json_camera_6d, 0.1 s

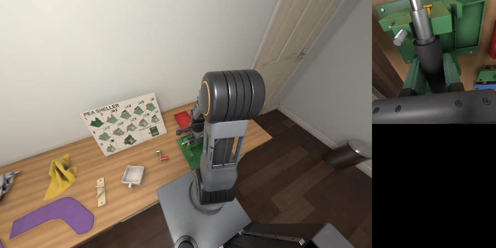R 59 82 726, 0 63 78, -44 -70 56, 29. Base. Camera 756, 0 -63 -78
{"arm": {"position": [0.059, 0.082, 0.726], "rotation": [-0.897, 0.344, -0.278, -0.442, -0.697, 0.564], "gripper": 0.029}, "base": [0.000, 0.000, 0.000]}

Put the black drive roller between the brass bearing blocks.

{"arm": {"position": [0.059, 0.083, 0.727], "rotation": [-0.898, 0.343, -0.277, -0.441, -0.697, 0.565], "gripper": 0.001}, "base": [0.000, 0.000, 0.000]}
